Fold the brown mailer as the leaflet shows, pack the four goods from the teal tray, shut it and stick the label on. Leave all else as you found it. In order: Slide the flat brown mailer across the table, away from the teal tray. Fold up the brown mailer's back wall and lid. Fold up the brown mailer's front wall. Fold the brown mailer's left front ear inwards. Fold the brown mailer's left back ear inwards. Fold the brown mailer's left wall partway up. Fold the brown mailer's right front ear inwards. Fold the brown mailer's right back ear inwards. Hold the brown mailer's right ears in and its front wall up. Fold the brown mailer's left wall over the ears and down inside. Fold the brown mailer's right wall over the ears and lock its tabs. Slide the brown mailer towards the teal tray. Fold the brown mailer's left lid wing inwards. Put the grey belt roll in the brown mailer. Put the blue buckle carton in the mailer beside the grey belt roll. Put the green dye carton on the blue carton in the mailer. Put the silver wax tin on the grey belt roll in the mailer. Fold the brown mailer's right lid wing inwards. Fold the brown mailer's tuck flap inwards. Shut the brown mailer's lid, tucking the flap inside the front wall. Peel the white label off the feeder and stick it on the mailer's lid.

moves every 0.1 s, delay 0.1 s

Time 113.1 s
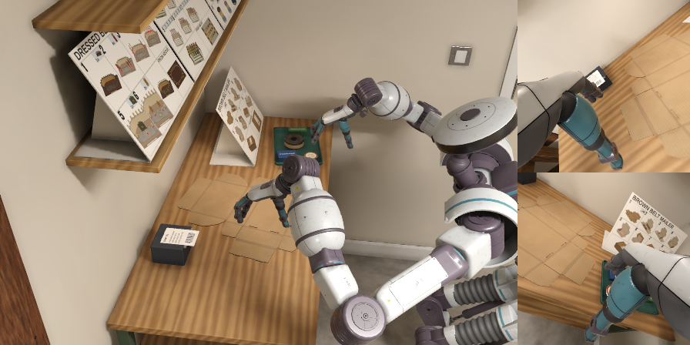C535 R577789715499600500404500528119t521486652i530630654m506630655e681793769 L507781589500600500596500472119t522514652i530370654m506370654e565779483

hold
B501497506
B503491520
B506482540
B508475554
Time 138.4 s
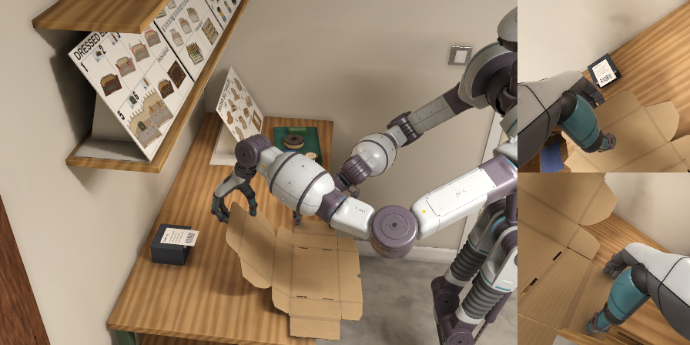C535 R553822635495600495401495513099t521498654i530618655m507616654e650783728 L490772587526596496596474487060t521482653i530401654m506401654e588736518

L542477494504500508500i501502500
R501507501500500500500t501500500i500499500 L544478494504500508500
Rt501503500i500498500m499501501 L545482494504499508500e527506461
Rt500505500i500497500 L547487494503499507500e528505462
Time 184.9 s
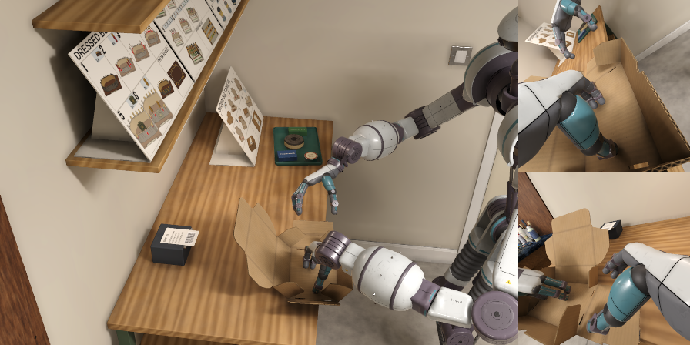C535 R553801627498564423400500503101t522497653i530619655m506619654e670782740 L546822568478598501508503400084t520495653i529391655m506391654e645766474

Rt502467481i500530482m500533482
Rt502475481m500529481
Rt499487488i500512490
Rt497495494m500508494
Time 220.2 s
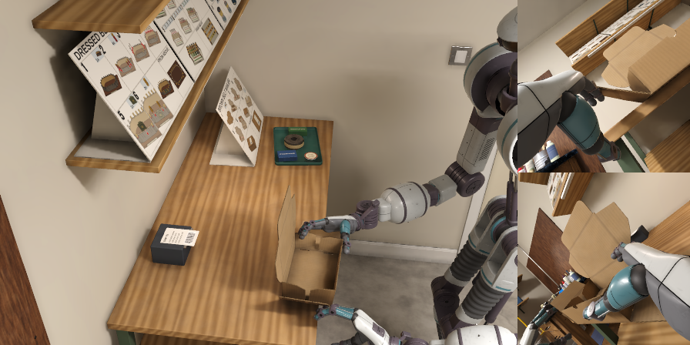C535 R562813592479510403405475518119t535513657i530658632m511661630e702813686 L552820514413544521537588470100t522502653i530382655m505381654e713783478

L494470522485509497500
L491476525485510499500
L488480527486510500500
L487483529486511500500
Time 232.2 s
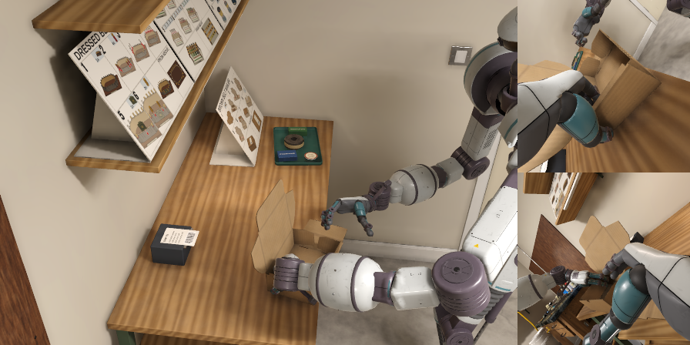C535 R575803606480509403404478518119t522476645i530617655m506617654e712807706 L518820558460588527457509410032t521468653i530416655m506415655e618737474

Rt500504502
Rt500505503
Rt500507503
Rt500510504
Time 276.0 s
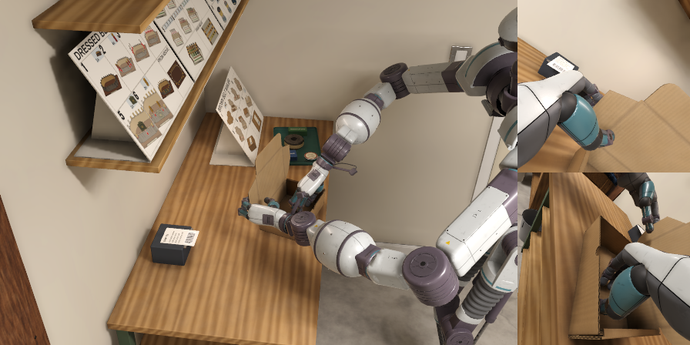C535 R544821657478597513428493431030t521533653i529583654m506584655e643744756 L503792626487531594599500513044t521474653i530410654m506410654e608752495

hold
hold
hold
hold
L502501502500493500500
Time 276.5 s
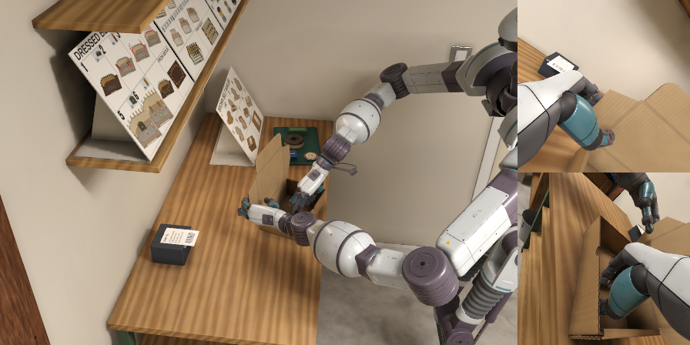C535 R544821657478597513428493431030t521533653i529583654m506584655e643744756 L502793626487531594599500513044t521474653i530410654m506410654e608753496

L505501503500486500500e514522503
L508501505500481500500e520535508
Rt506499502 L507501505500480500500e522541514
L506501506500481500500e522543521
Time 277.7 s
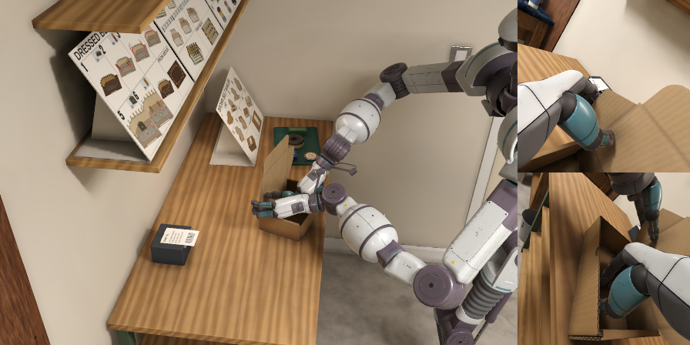C535 R544821657478597513428493431031t521532654i529583654m506584655e643744756 L507792628429531563566500575045t521475653i529408655m506410654e627788520

L512501508500482500500e507517539
L516501509500487500500i501505499e508513529
L518501511
L519502512499504500500
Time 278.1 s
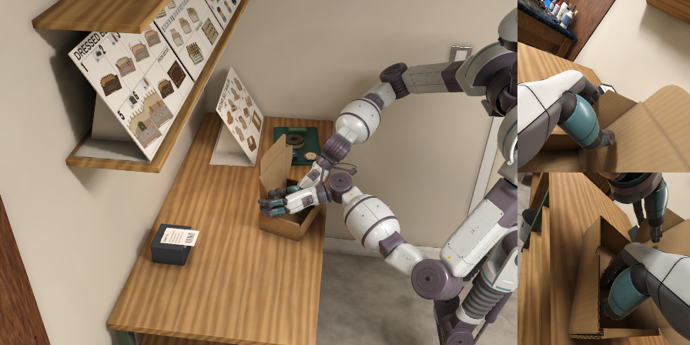C535 R544821657478597513428493431030t522533653i529583654m506584655e643744756 L513792630417531547550500587044t521475653i530411655m506409654e630794534

L516502515499512500500i500502500
L511502517500516500500i500502500
Rt506500501 L506502521500517500500m500501500e495492481
L499501524500515500500e489490488
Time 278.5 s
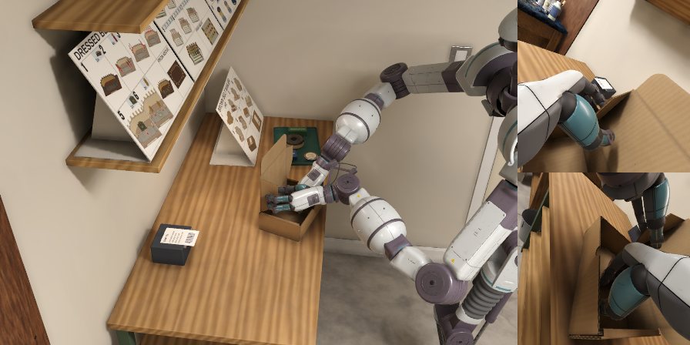C535 R544821657478597513428493431031t521532653i529583654m506584655e643744756 L519792636426531559562500578045t521475653i530409655m506409654e633795530

L492501525500513500500i499505499e486490496
L486501524500510499500e485491504
L483502521500508499500e485492507
L487501513e489494505
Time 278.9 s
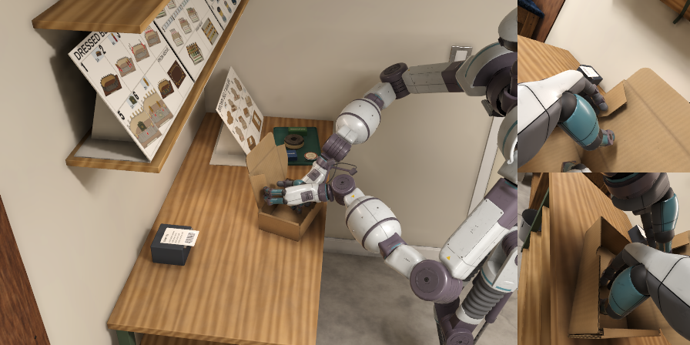C535 R544821657478597513428493431030t521533653i529583654m506584655e643744756 L516792646436531570574500567043t521475653i530412654m506410654e628791529

Le495497501
Li500499500
Li500497500
hold
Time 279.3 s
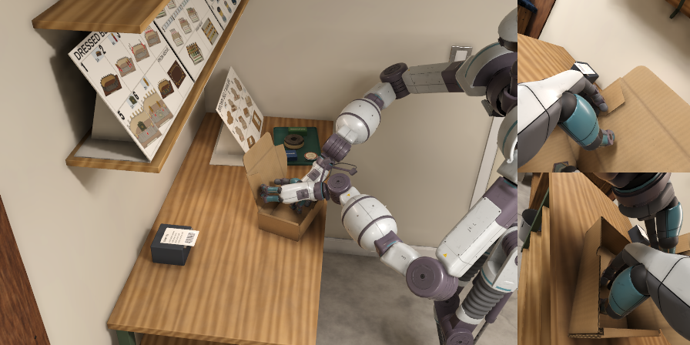C535 R544821657478597513428493431030t521533653i529583654m506584655e643744756 L515792649438531572576500565043t521475653i529413654m506410654e625790530

L501501496500499500500i500496501
L506502488500497500500
L510502480500496500500i501497501
L510502477500496500500
Rt507499500 L508502476e510499479
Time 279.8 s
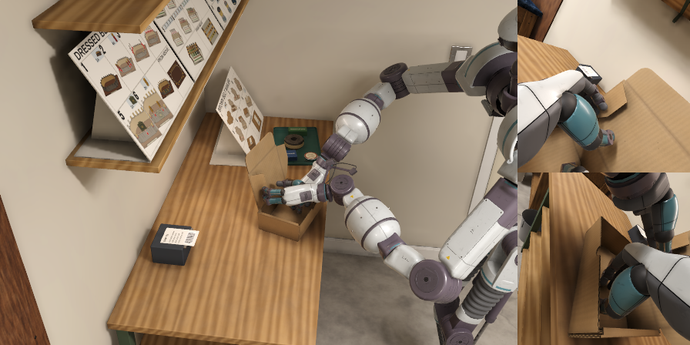C535 R544821657478597513428493431030t521533653i529583654m506584655e643744756 L517792644435531570574500568044t521475653i530409655m506410654e628791527

L504502475500501500500
L501501474500503500500
L503502474500505499500i499501500
Rt506499501 L506502474500507499500e507487462
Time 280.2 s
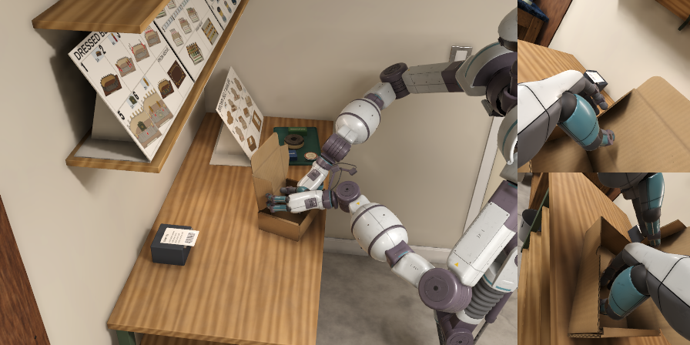C535 R544821657478597513428493431030t522533653i529583654m506584655e643744756 L520792634435531570574500568045t521475653i530408655m506410654e632790518

L510501475500509500500e507483458
R501510500 L512501476500511500500
R501509500 L515501478500512500500
R500506500 L513501480500510500500
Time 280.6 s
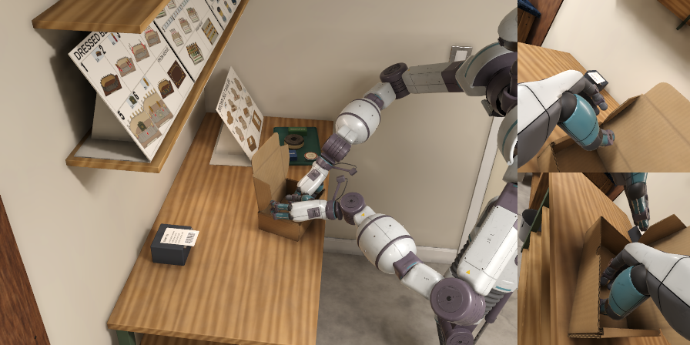C535 R544821657478597513428493431030t521533653i529583654m506584655e643744756 L525792623446531578582500557044t521475653i529409655m506410654e636782498

R500501500 L508502482500506500500
R499495500499501501500 L502501483500503499500
R498489500499502501500 L499501483e504489484
R498488499t498500500 L499500486500501500500e503490488
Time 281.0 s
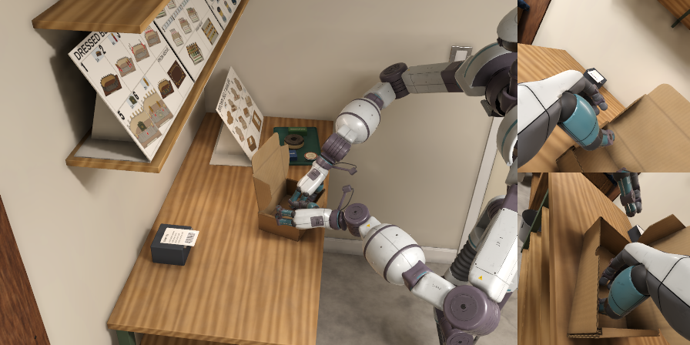C535 R544820657478597513428493431031t526532654i529583654m506584655e643744756 L528793617452531582586500551044t521475653i529409655m506410654e639779491

Rt495501500 L500501493e502495494
R501500500 Le501500499
Rt497501500
hold
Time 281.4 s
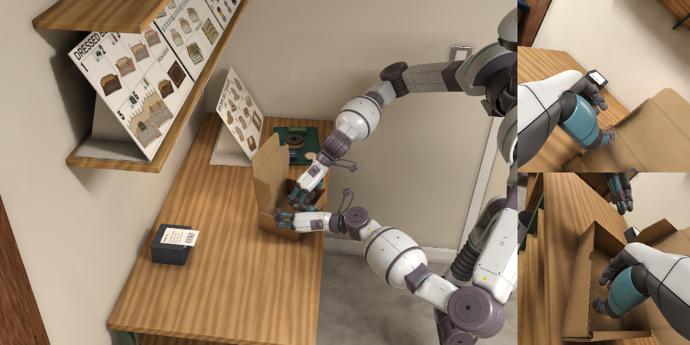C535 R544817657477597513427492432030t523532654i529583654m506584655e643743757 L528792613452531582587500550044t521475653i529409655m506410654e640777487

hold
hold
R501503499 L502503499
R502503499 L502503499
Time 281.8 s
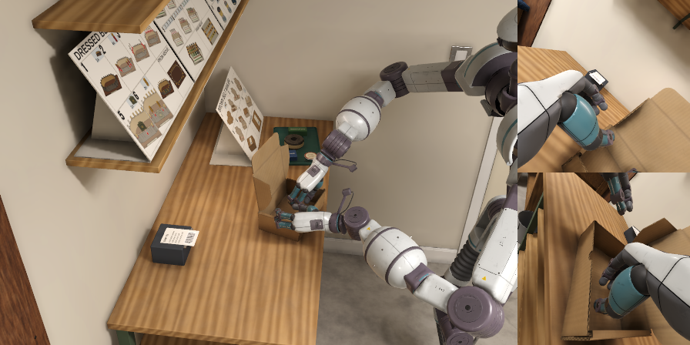C535 R543817657477597513427492432030t522533654i529583654m506584655e643743757 L528792613452531582587500550044t521475653i529409655m506410654e640777488

R501503500
hold
hold
L501502500
Li500502500m500501500
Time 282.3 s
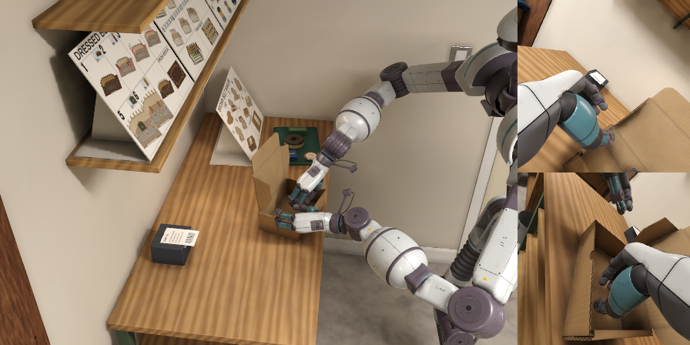C535 R544817657477597513427492432030t522533654i529583654m506584655e643743757 L528793613452531582586500550044t521475653i529409655m506410654e640777487

R501499500t500496500i500504501m500503500 L500501499497502504500
R501496500t500493500i500507501m500507500 L498501497492505509500t500495500i500504499m500502500
R500493500t500490500i500510500m500510500 L498501495488507512500t500499500i500501500m500501500e499492491
R500492500t500489500i500511500m500511500 L498501495487508512500t500498500i500502500m500501500e499490491
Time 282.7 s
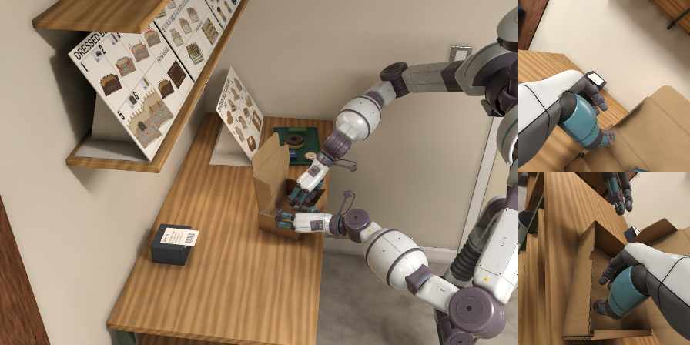C535 R544817657477597513427492432036t522530654i529586655m506587655e643743757 L528793612453532582588508547042t522474653i529412655m506411654e641777487

R500492500t500491500i500509500 L498501495488508513500i500499500e500492492
R500491500 L497501495488508513500e502494493
R501493500 L498503495488508513500
R500492500 L497500495488508513500
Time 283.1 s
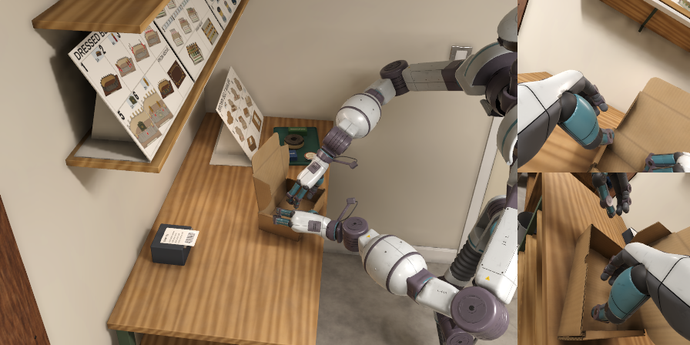C535 R544813657478597513427492432059t522518654i530598655m506598655e643741758 L527794610455539581589531534039t522472653i529412654m506412654e640773483

R500492500 L498500495488508513500
R500493499 L498501495488508513500
R500492499 L498501496488508513500
R500492500 L498501495488508512500e503500498
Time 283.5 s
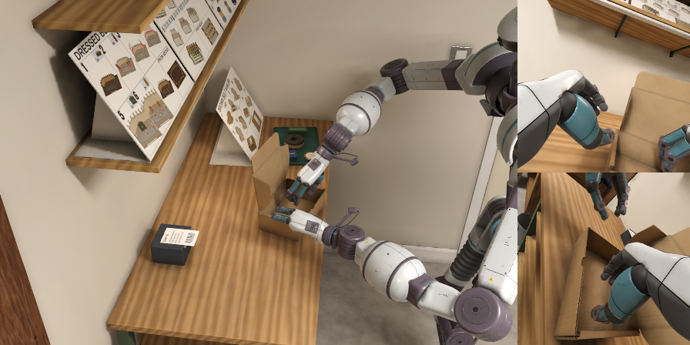C535 R544810657477597513427492432060t521518654i530598655m506598655e643740758 L526793608456544578583552517040t522472653i529412654m506412654e642773482

R500492500 L498501496488508512500e504502499
R500492500 L498499496488508513500
R501492500 L499501498489507512500e516521511
R501492501 L498501497490506510500e524533521
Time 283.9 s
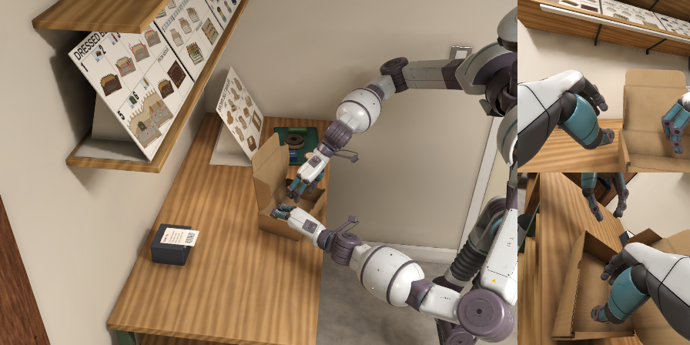C535 R544806657477597513427492432060t521518654i530598655m506598655e643739759 L525794607456550575573568498040t522472653i529412654m506412654e644774482

R501493501 L498501497490505509500e532544535
R502493501 L498501496490506510500e533546541
R502491501 L499500495489507512500e525537539
R503492501 L499501495489508513500e514524529
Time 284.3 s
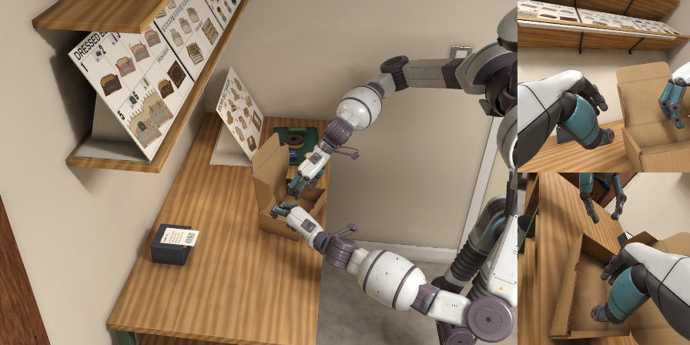C535 R544803657477597513427492432060t521518654i530598655m506598655e643737759 L524794605455554571562576481040t522472653i529412654m506412654e655789493

R502490501 L498500495488508513500e505514520
R502490500 L498501496488508513500e499507513
R502491500 L498502496488507513500e496503508
R502490500 L497499496488507513500e493499504
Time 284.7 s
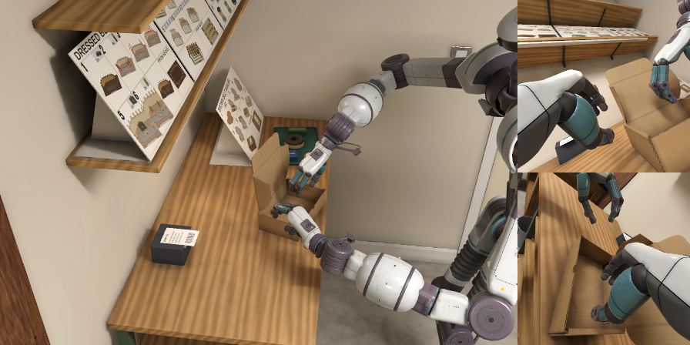C535 R546799657477597513427492432060t521518654i530598655m506598655e644735761 L524795603452557567544581462039t522472653i529412654m506412654e658796502

R503491501 L498501496487508512500e491497501
R503492501 L498501496487508512500e491496499
R502491502 L498501496488508512500
R501492508499502500500 L498500496488508512500
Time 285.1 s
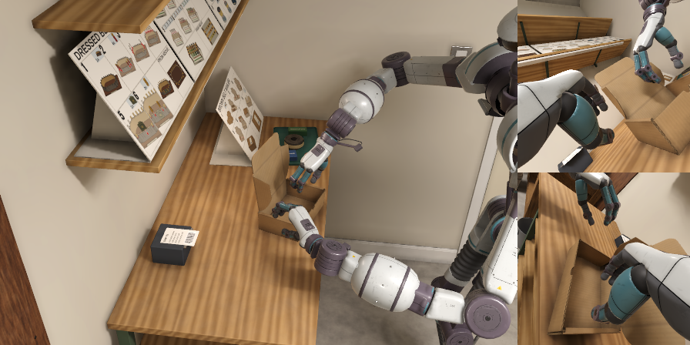C535 R547795658477597513427492432060t521518654i530598655m506598655e644734762 L523795601448559562523579444039t522472653i529412654m506412654e656795503

R501494515499504499500 L499501496488508511500
R500497526498508499500e514490511 L499501496489507511500
R499499536498510499500 L499501497490506510500
R498501547497513498500 L499501497491506509500
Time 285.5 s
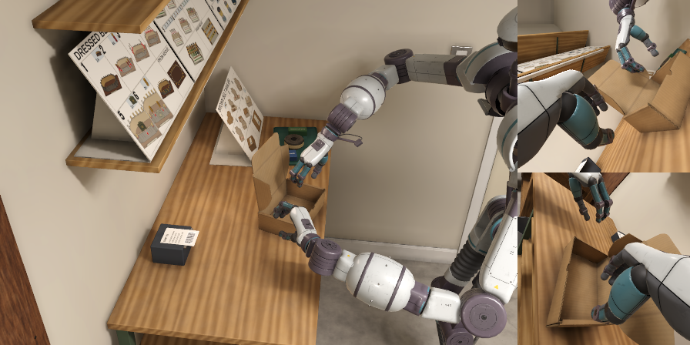C535 R547793663479597512423491437060t522518654i530598655m506598655e647731764 L522795599444559558504572430039t522472653i529412654m506412654e652793502

R498503552497515498500 L499501497491506508500
R498504555497516498500 L499501497491505508500
R498504555497516498500 L498500497491505509500
R497503555497516498500e524486513 L499500497491505509500
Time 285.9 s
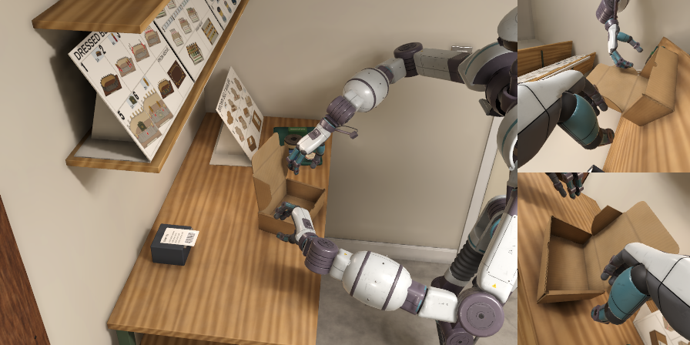C535 R546794683484598512412491453060t522518654i530598655m506598655e658727771 L522796598440559555489562422039t522472653i529412654m506412654e649791500

R497503555497515499500e522486511 L499501497491506509500
R497503556497515499500e521487510 L499501497492506508500
R498504555497516498500e519490508 L499501497492506508500
R497504555497516498500e517490507 L499501497491505508500
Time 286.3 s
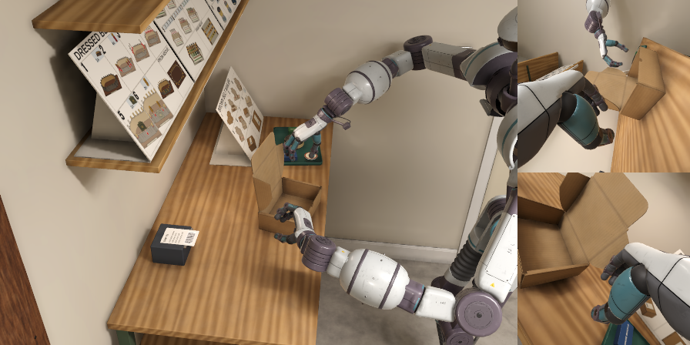C535 R546795706489599510404491474060t522518654i530598655m506598655e668721775 L521796596437557552476549417039t522472653i529412654m506412654e646788499

R497503555498516498500 L498500497491505509500
R498504555498516498500 L499501497491505509500
R498504555497516498500 L499502497491506509500
R498504555497516499500 L499501497491506508500
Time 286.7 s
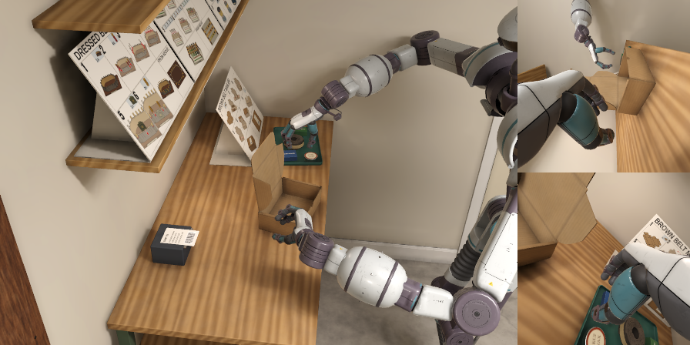C535 R545797728494600507400494497060t522518654i530598655m506598655e674718778 L520796595433555550464535414039t522472653i529412654m506412654e644786497

R498503556498516499500 L498501497492505508500
R498504555498516498500 L499501497492505509500
R498504555497515498500 L499501496491505509500
R497503556497515499500e501496501 L499500496491505509500
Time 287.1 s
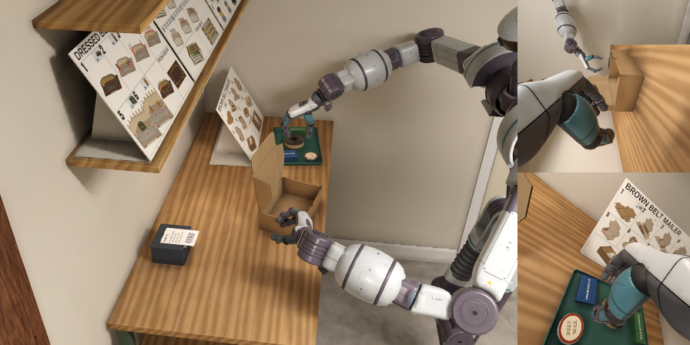C535 R544798750498600504402497519060t522518654i530598655m506598655e678716779 L520796594430552549454520413039t522472653i529412654m506412654e642783495

R498503554498515499500e500495501 L499501497491505508500
R499502536499510499500 L499501498494504505500
L499500499
R499499501501501500500
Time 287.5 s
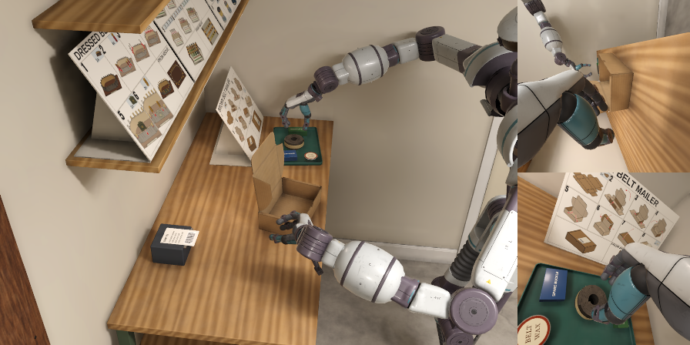C535 R544800771500600499407500538060t522518654i529598655m506598655e678714779 L519797593428550548447504415039t522472653i529412654m506412654e640781493

hold
hold
hold
hold
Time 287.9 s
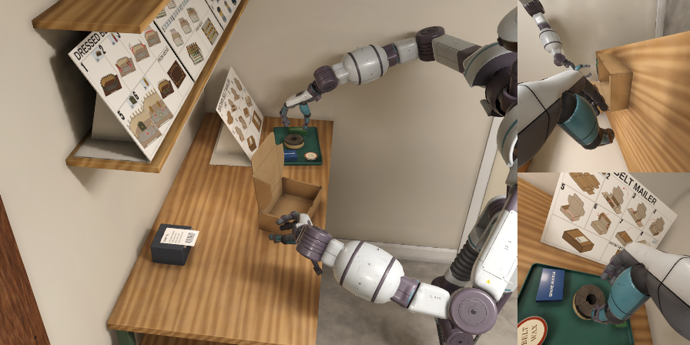C535 R544799771500600500408500539060t522518654i529598655m506598655e678714779 L519797592428550548447504415039t522472653i529412654m506412654e639780493

R499499500 L500499501
L500498501
hold
hold
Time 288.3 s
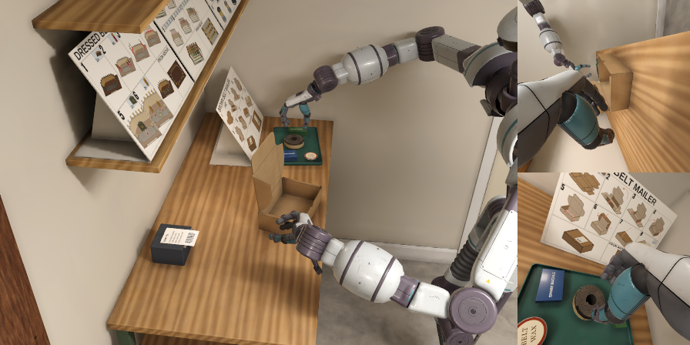C535 R543799771500600500408500539060t522518654i529598655m506598655e678714779 L519796593428550548447504415039t522472653i529412654m506412654e639780493

hold
R500502500t500499500m500501500
R500504500t500496500i500504500m500505500
R500505500t500492500i500508500m500508500
R499505500t500490500i500510500m500510500
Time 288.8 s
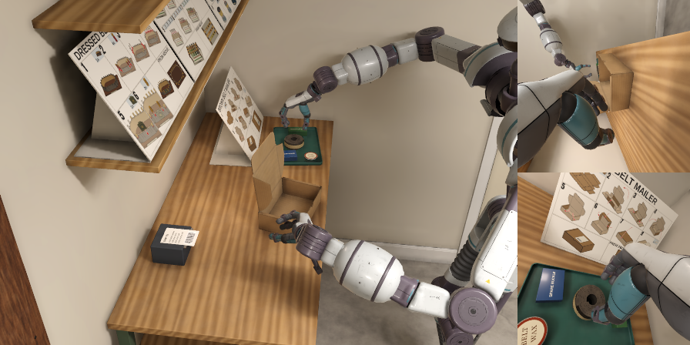C535 R543800771500600500408500539064t521516654i530601655m506601655e678715779 L519796593428550548447504415039t522472653i529412654m506412654e639780493

R499505500t500489500i500511500m500511500
R500505500t500489500i500511500m500511500
R500505500t500488499i500511499m500511499
R500505500t500491499i500508499m500509499
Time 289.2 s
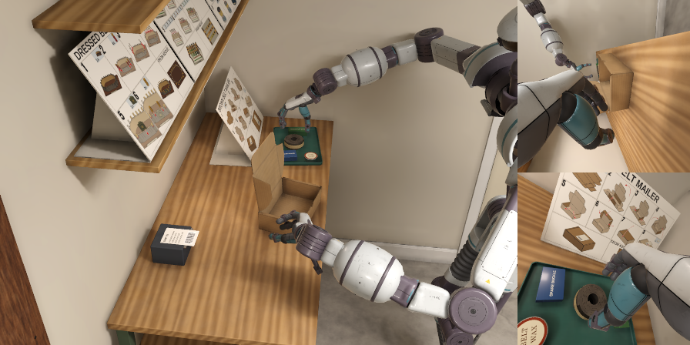C535 R543802771500600500408500539092t521502654i530615655m506614655e677716779 L519796593428550548447504415039t522472653i529412654m506412654e639780493

R500505500m500505500
R500505500i500502500
R500505500
R500505500
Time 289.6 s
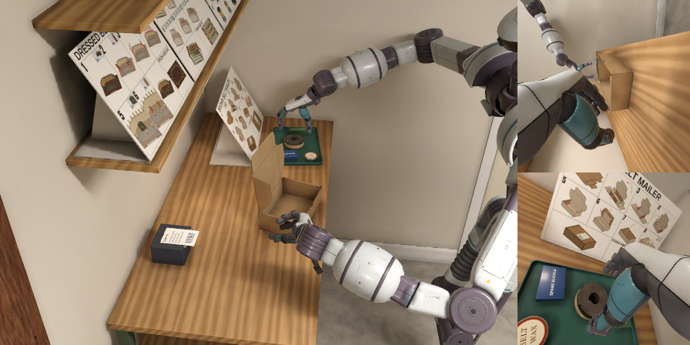C535 R543804771500600500408500539105t521495653i530621654m505621655e677716779 L519796593428550548447504415039t522472653i529412654m506412654e639780493

R499504500
R499504500
R499505500
R500506500
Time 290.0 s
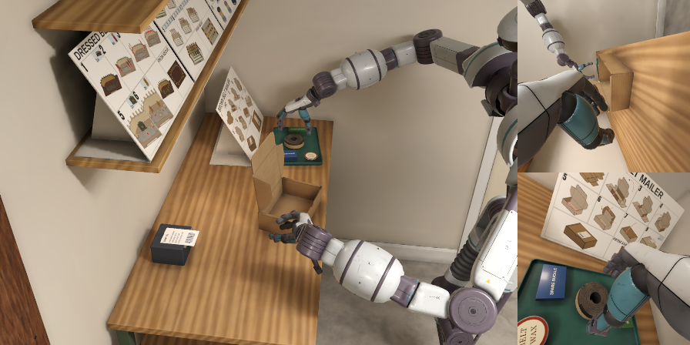C535 R543806771500600500408500539106t521495653i530621654m505621655e676717778 L519796593428550548447504415039t522472653i529412654m506412654e639780493

R500510500
R500514501
R500520500
R500522500
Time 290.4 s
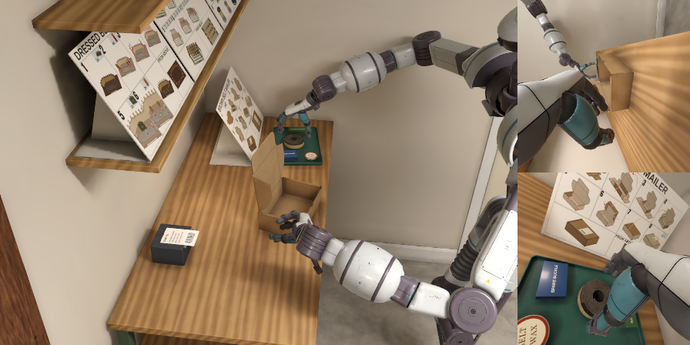C535 R543810771500600500408500539106t521495653i530621654m505621655e676719778 L519796593428550548447504415039t522472653i529412654m506412654e639780493

R500520500
R500514500
R501507500
R501503500
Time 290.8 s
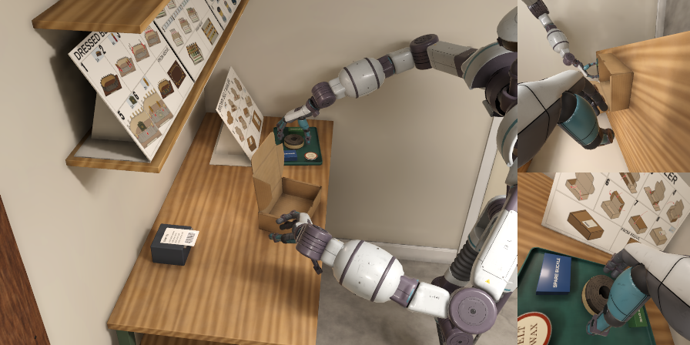C535 R543818771500600500408500539106t521495653i530621654m505621655e674722777 L519796593428550548447504415039t522472653i529412654m506412654e639780493

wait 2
Rt500503500i500498500m500499500
Rt500507500i500494500m500495500
hold
Rt500506500i500495500m500495500
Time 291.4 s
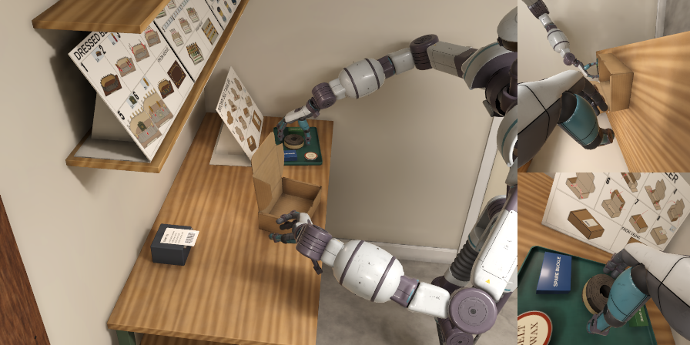C535 R543818771500600500408500539100t522498653i530618654m505620655e674722777 L519796593428550548447504415039t522472653i529412654m506412654e639780493

Rt500506500i500494500m500495500
Rt500506500i500494500m500495500
Rt500506500i500494500m500495500
Rt500505500i500499500m500495500
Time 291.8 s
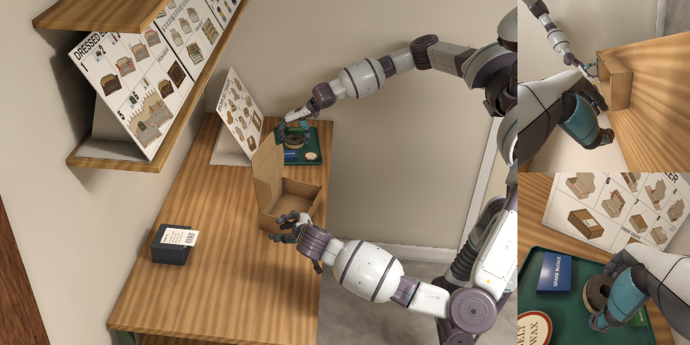C535 R543818771500600500408500539085t522506653i530611654m506613655e674722777 L519796593428550548447504415039t522472653i529412654m506412654e639780493

Rt500505500m500495500
Rt500500501m500495500
Rt500501500i500499500m500500499
Rt500509500i500493500m500498499
Rt501520499i500487500m500495499
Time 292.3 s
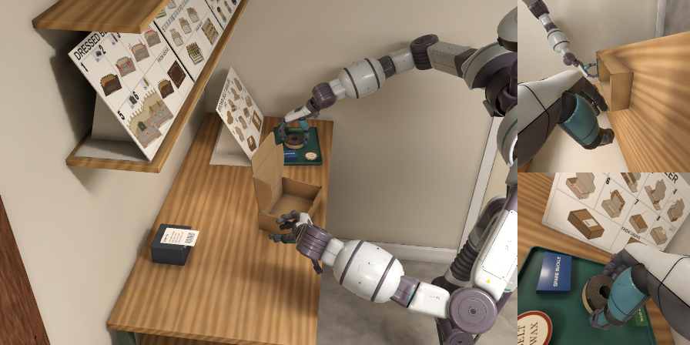C535 R543818771500600500408500539079t522509653i530610654m506608655e674722777 L519796593428550548447504415039t522472653i529412654m506412654e639780493

Rt501526498i500484500m500492500
Rt501524498m500491500
Rt501525497i500484499m501490499
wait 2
Ri499485499
hold
R500494500
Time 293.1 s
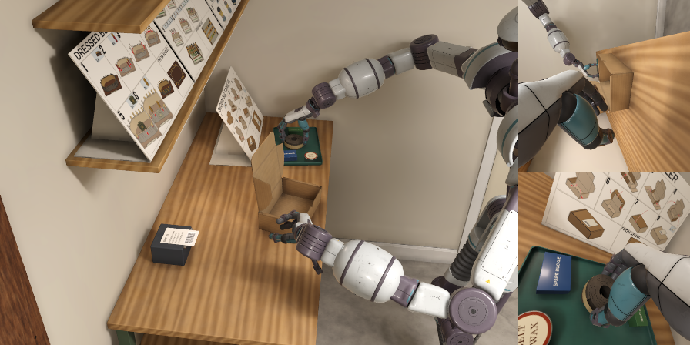C535 R543818771500600500408500539074t522512653i530606655m506607654e674722777 L519796593428550548447504415039t522472653i529412654m506412654e639780493

R500484500
R500473499
R501467496500499500500
R503468488499498500500
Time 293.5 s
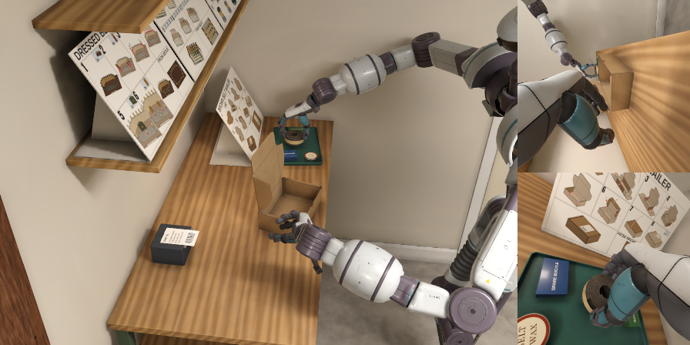C535 R543811771500600500408500539074t522512653i530606655m506607654e675720778 L519796593428550548447504415039t522472653i529412654m506412654e639780493

R505471479500497500500
R509478467500495500500
R512485458500493500500
R515491451499492499500e504493502
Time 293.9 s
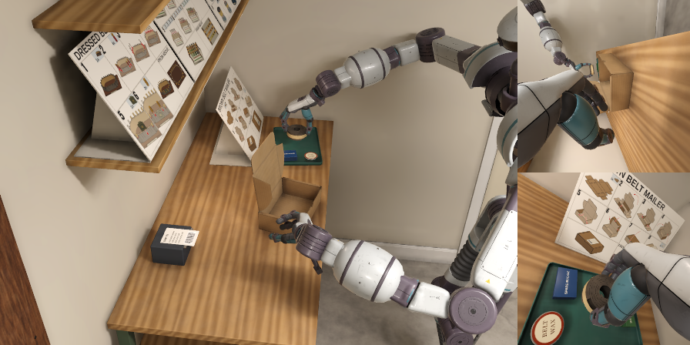C535 R546800761499600501406499533074t522512653i530606655m506607654e679716779 L519796593428550548447504415039t522472653i529412654m506412654e639780493

R516495446499492499500
R515495445499492500500
R516495444500492500500
R516495445500491499500
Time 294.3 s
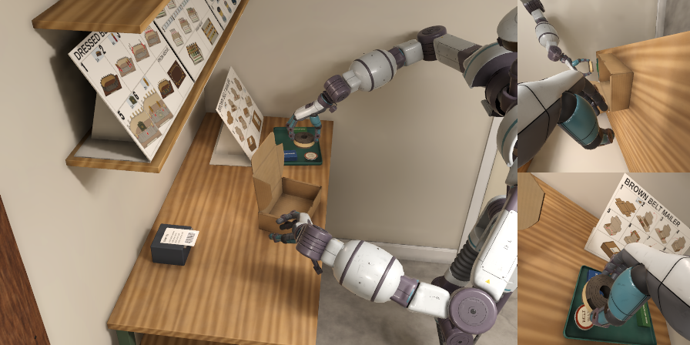C535 R552798739499600500403499523074t522512653i530606655m506607654e680714780 L519796593428550548447504415039t522472653i529412654m506412654e639780493

R516495444499491499500
R516496445499491499500
R516496444499491500500e489506496
R515495445499492500500e487506496
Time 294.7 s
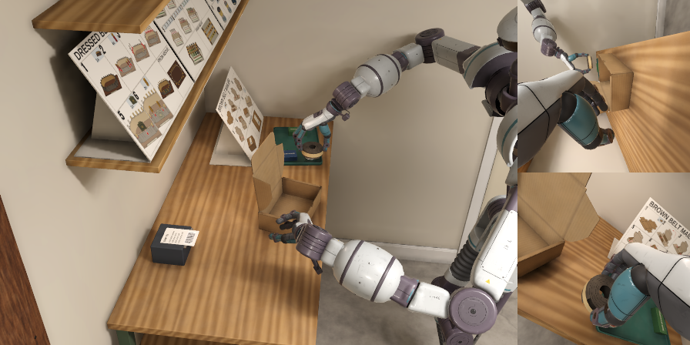C535 R559796717500600500401500510074t522512653i530606655m506607654e679716779 L519796593428550548447504415039t522472653i529412654m506412654e639780493

R516494445499492499500
R515495445500491499500
R513496445500491500500
R508497446500492500500
